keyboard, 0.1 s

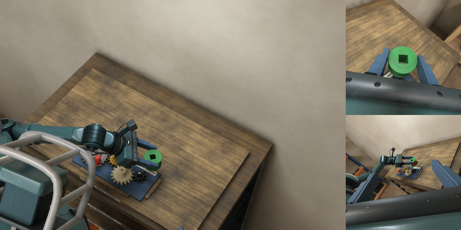R 144 1245 620, -24 17 96, 90 40 16, 110. L 22 1460 985, 82 56 8, 9 1 -100, 54. Base. Camera 1589, 5 78 62, 100 -6 0

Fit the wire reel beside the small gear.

L> a11 f4 s4 e1 x9
